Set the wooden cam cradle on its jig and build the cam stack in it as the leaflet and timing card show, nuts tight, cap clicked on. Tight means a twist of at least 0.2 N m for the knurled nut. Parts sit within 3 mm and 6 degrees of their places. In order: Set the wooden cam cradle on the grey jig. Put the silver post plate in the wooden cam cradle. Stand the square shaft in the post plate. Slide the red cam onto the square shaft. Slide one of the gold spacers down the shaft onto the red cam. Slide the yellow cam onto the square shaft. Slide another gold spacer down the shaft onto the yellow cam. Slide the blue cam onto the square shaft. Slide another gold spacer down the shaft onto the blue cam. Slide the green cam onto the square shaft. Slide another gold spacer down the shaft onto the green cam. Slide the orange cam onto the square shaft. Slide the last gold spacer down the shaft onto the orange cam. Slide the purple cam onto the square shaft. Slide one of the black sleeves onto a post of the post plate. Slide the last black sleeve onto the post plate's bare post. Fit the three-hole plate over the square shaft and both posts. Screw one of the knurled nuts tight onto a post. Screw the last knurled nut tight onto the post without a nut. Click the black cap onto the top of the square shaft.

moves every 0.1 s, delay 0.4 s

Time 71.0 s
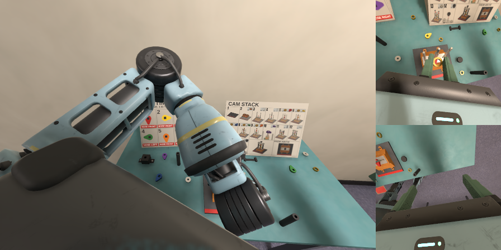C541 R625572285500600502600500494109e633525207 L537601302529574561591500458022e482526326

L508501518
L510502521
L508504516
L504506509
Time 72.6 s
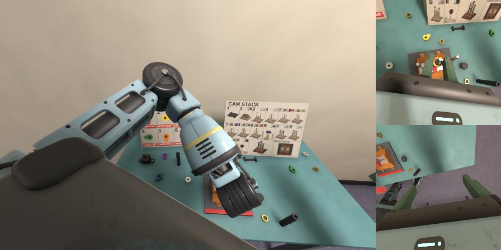C541 R625572285500600502600500494109e633525207 L541614311529574561591500458022e481535328

L500512500
L500522500
L501529500
L501533500
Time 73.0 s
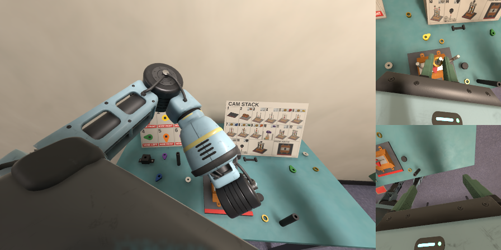C541 R625572285500600502600500494109e633525207 L541615311529574561591500458022e482536328

L500531500e508520497
L499524500e506514497
L500516500
L500506500
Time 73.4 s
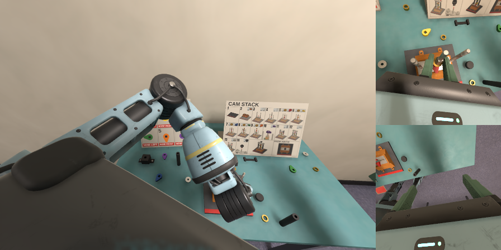C541 R625572285500600502600500494109e633525207 L541627311529574561591500458022e484544328

hold
hold
hold
L500501500500500500515
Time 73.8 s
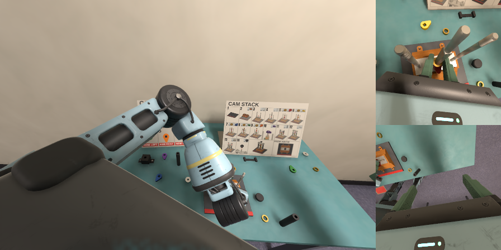C541 R625572285500600502600500494109e633525207 L541634311529574561590500457022e486549327

L500500500500500500509
L499495497
L497489493
L495480490
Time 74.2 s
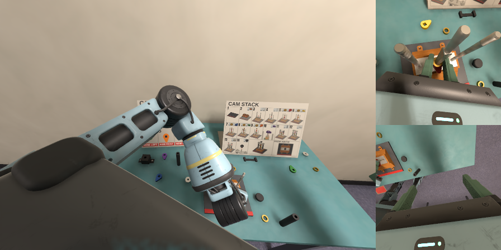C541 R625572285500600502600500494109e633525207 L541635311529574561590500457029e486549327

L494471488500500500506
L493460488
L492452491501501500509
L493447501502506499500
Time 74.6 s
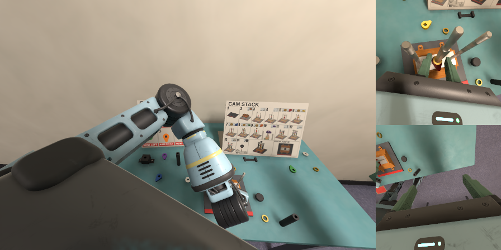C541 R625572285500600502600500494109e633525207 L539630308529574561590500457031e486546327

L495448514504511498505
L500466534505517497500
L506490549506522496504
L508513553506524495500
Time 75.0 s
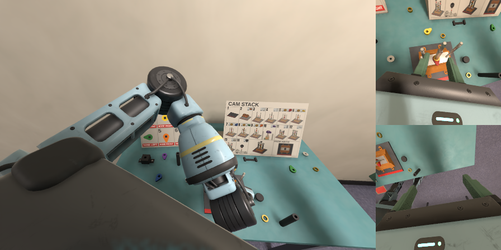C541 R625572285500600502600500494109e633525207 L536609305532573560589499454041e480532328

L509529549506524494504
L509540542505524494500e454542514
L507547535504523494505e460551510
L503553530503515496500
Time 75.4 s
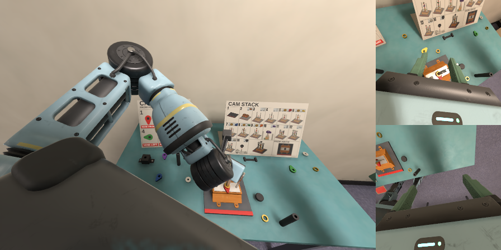C541 R625572285500600502600500494109e633525207 L538603323553566553571499429050e458526335

L501557525502507498503
L502552518
L501544512
L500531506
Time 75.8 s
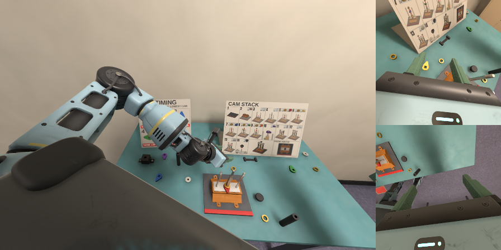C541 R625572285500600502600500494109e633525207 L541622339572558538546500411059e443545339

L499520503
L499509501
hold
L500501500
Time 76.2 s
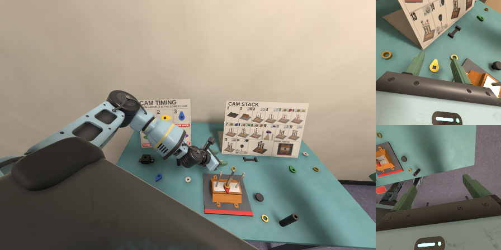C541 R625572285500600502600500494109e633525207 L542641345573557536544500410062e443560339

hold
L500502500500501500481
L500507499500502500500
L500512499500502500480
L500513499500502500500
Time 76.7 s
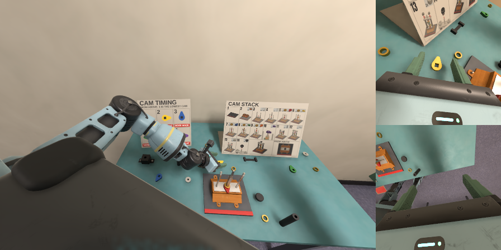C541 R625572285500600502600500494109e633525207 L542643345574557536544500410062e443562338

L500510500
hold
L500501500
hold
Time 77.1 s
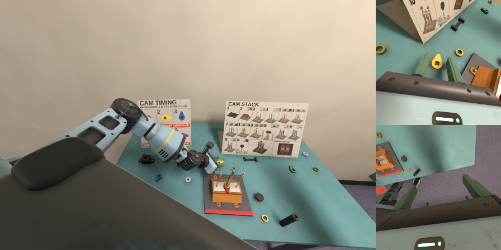C541 R625572285500600502600500494109e633525207 L542647345575557534542500409040e443566338

L500500500500500500483
hold
hold
hold
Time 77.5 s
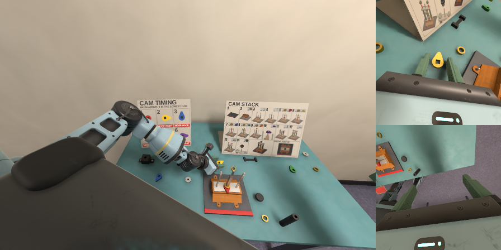C541 R625572285500600502600500494109e633525207 L542648345575557534541500409040e443567337

hold
L500500500500500500495
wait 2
L500494500
L500487499500501500500
L500478496500503500500
L501469492499506500500
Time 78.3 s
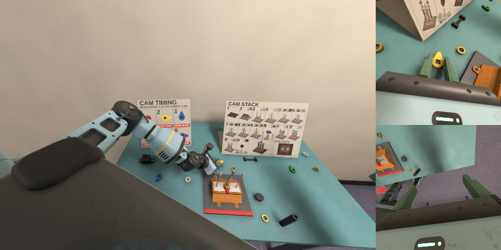C541 R625572285500600502600500494109e633525207 L542648345575557534542500409026e443567337

L502459487500509500500
L502452482500512500500
L502448476500514500500
L503445471500515500500
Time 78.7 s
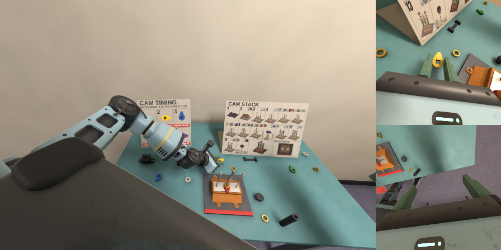C541 R625572285500600502600500494109e633525207 L542639343576557530537500407026e441559339

L503446467500515501500
L504450464500515501500
L503461462500513500500
L503473464500511500500
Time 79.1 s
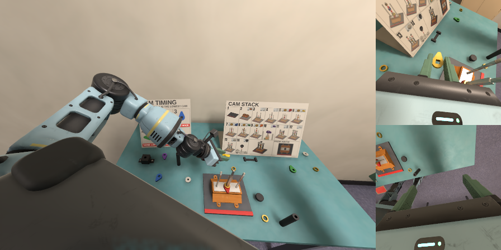C541 R625572285500600502600500494109e633525207 L543616333581557515518500402026e438539339

L502485473500508500500
L502495483500505500500
L501499491
hold
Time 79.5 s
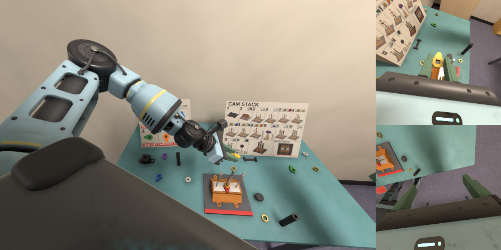C541 R625572285500600502600500494109e633525207 L544599317582557499499500400026e439522335

hold
hold
L497505497
L494509493
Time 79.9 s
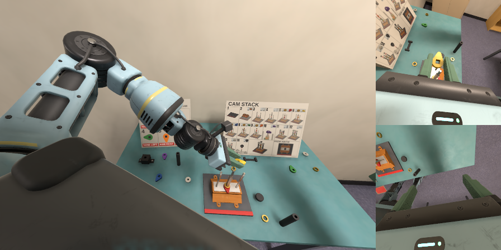C541 R625572285500600502600500494109e633525207 L544597313582557495494500400026e440520335

L494511492
L494512493499500500500
L496513496
L499515499
L501518500
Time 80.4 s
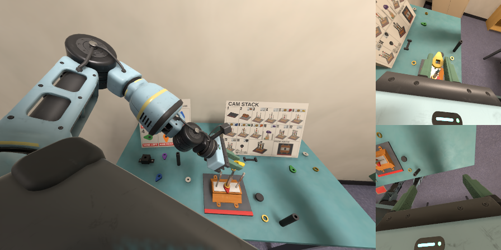C541 R625572285500600502600500494109e633525207 L543600311582557495495500400026e439523336

L500519500
L500517500
L500514500
L500510500
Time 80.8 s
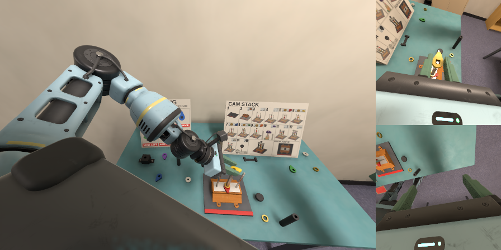C541 R625572285500600502600500494109e633525207 L542606309582557495494499400026e439530338

L500507500
hold
hold
hold
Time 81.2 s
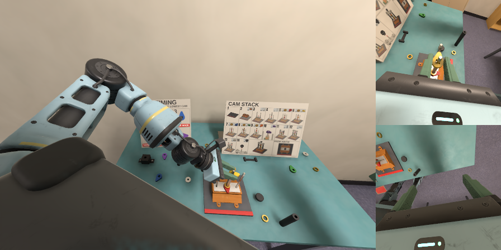C541 R625572285500600502600500494109e633525207 L542613309582557495494499400026e440537339

L500505500
L500511500
L500520500
L500527501
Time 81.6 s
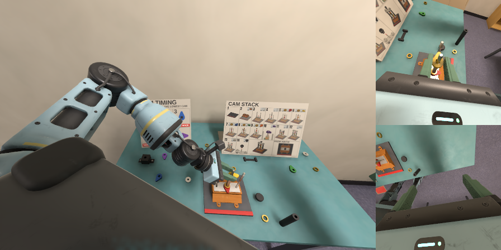C541 R625572285500600502600500494109e633525207 L542614309582557495494499400026e440537339

L500530501
L500529501
L500522500
L500514500
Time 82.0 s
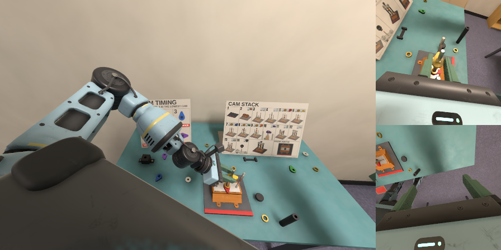C541 R625572285500600502600500494109e633525207 L542621309582557495494499400026e440545340

L500506501
hold
hold
L500500501500499499514
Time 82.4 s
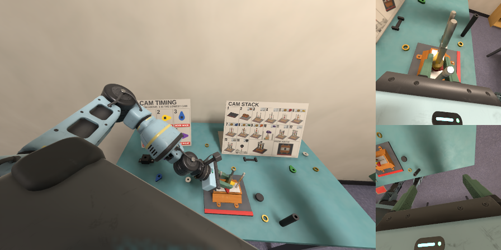C541 R625572285500600502600500494109e633525207 L542632309582557495494499400026e441555339

L499500501500499499513
L495496501
L490491500501500501500
L486483500501497503500
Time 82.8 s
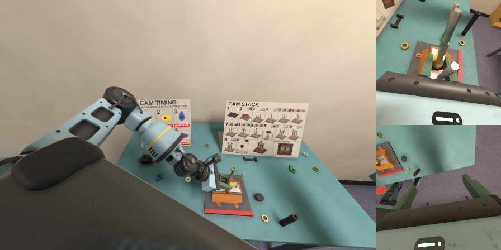C541 R625572285500600502600500494109e633525207 L541632309582557495495499400028e440556339

L485475502500493506504
L488464504499488510500e515437496
L491457506498484513503e526420488
L495455510498483515500e531413476
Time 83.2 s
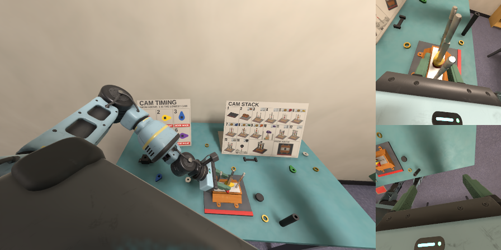C541 R625572285500600502600500494109e633525207 L538628309581558497497500400039e438550339

L500456513497482516500e534412463
L506464515497484514500
L512480517497487511500
L517490518496489509500
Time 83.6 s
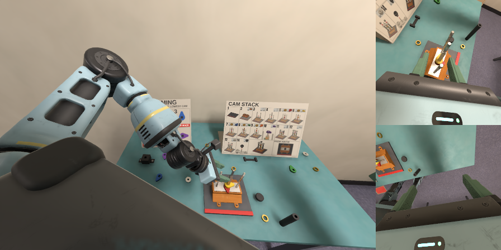C541 R625572285500600502600500494109e633525207 L534611313569571512518499402045e446519335

L518493518496489509505e545470457
L518499517497489508500e542482464
L518509515496489507500e533505487
L517518515495489508500e523520507
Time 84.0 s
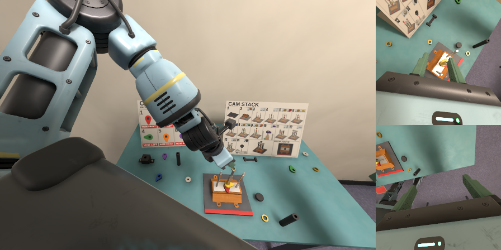C541 R625572285500600502600500494109e633525207 L538600320552583521539499408045e462494317

L516520515495489508503e516529518
L517530515493486509500e518539522
L519544515490481511503e526554522
L519554512488479512500e526569524
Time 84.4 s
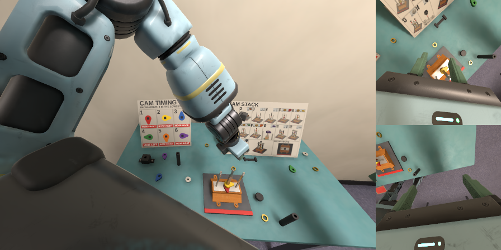C540 R625572285500600502600500494109e633525207 L546603328538590524554499416050e476494310

L515556509487480511500e517579524
L509554507488481510500e510581518
L505546506489482507500e506573508
L502537503491486505503e505556500
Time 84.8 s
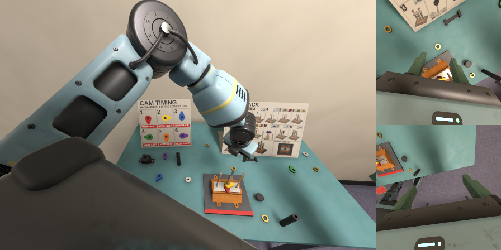C541 R625572285500600503600500494109e633525207 L554621334517597517574499433056e486518320

L501524502495491503500
L502514501498496501500
hold
L500501500500500500500
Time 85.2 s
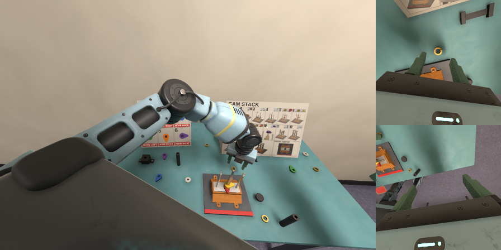C541 R625572285500600503600500494109e633525207 L557642336502600502589500454059e490549324

hold
L500500500
L500503501500500500481
L500508502
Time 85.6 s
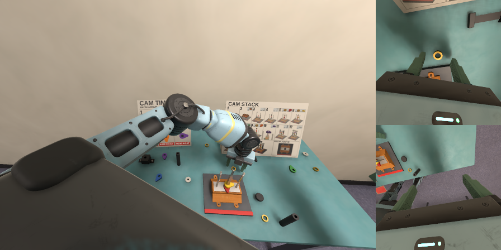C541 R625572285500600502600500494109e633525207 L557645336500600500590500457059e491553323

L499511501500500500482
L500510501
L500507501e499509500
Le497508501
hold
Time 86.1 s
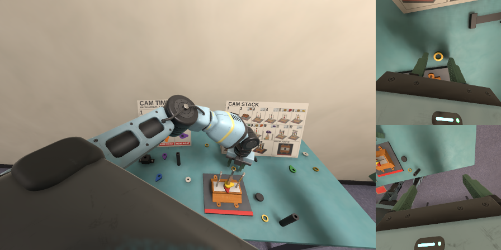C541 R625572285500600502600500494109e633525207 L557648336500600500590500457036e491556323

hold
L500501500
hold
L500500500500499500483
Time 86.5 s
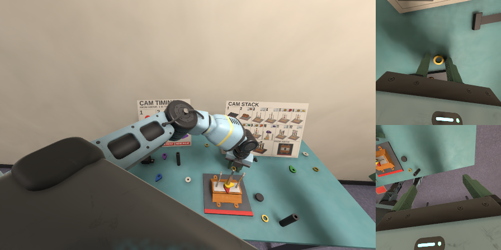C541 R625572285500600502600500494109e633525207 L557650337500600500590500457036e490558323

hold
L500500500500500500500
hold
L500500500
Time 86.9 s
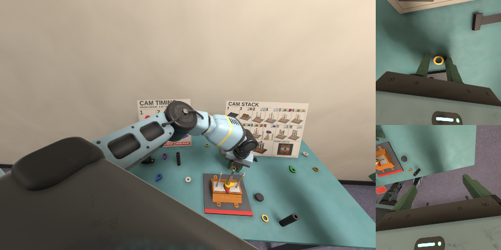C541 R625572285500600502600500494109e633525207 L557650337500600500591500458036e490559323

L500500500500500500495
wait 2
L500494500
L499487499500497500500
L498477497500490500500
L497470493500482500500
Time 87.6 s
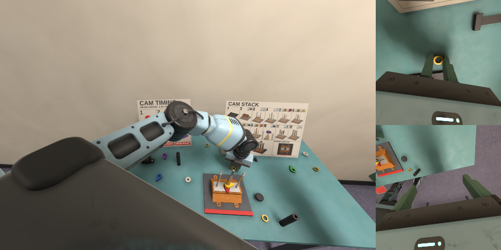C541 R625572285500600502600500494109e633525207 L557650337500600500591500458022e490559323

L495460489500472500500e491464507
L493455483499463501500e491457505
L491451478499458501500e489454503
L489452475499456501500e488454499
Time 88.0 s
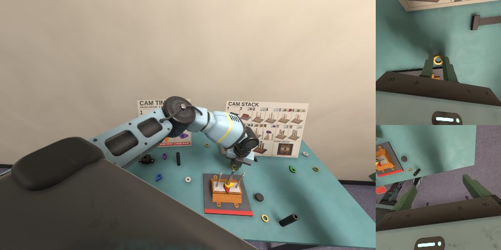C541 R625572285500600502600500494109e633525207 L557643336500600500595500468022e488551325

L487452472499455500500e488453495
L485455467499454500500e488453491
L484464465499458501500e491459489
L485474467499463501500e494465487
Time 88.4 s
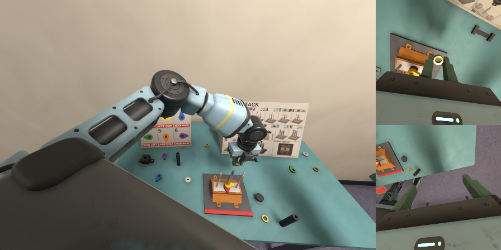C541 R624572284500600502600500494109e633525207 L553623327500600501597499524022e483531326

L488486473499472501500
L492495482500483501500
L496500490500491500500
L499500496
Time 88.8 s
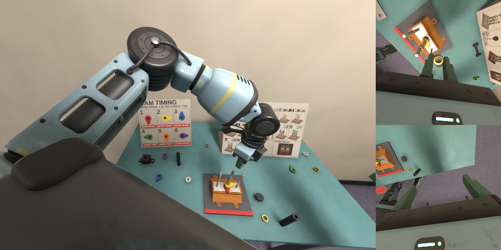C541 R625572285500600502600500494109e633525207 L547605314501600501562499578022e479512322

L500500499499500500500
hold
L500500501
L497500503
